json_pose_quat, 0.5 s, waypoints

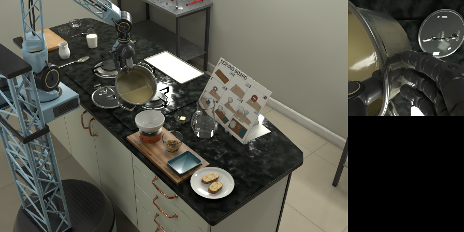R 433 -171 296, 6 14 -99, 16 98 15, 3, tips 0 -21 175, 30 1 176, 0 6 177, -30 2 175. Base. Camera -680 -1660 1367, 56 57 -60, 71 -70 0
{"arm": {"position": [0.433, -0.171, 0.296], "rotation": [0.026, 0.085, 0.993, 0.072], "gripper": 0.003, "thumb": [0.000, -0.021, 0.175], "index": [0.030, 0.001, 0.176], "middle": [0.000, 0.006, 0.177], "ring": [-0.030, 0.002, 0.175]}, "base": [0.000, 0.000, 0.000]}

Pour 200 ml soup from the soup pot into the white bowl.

{"arm": {"position": [0.431, -0.204, 0.318], "rotation": [0.018, 0.084, 0.984, 0.155], "gripper": 0.000, "thumb": [0.000, 0.000, 0.166], "index": [0.030, -0.010, 0.171], "middle": [0.000, -0.012, 0.168], "ring": [-0.030, -0.002, 0.173]}}
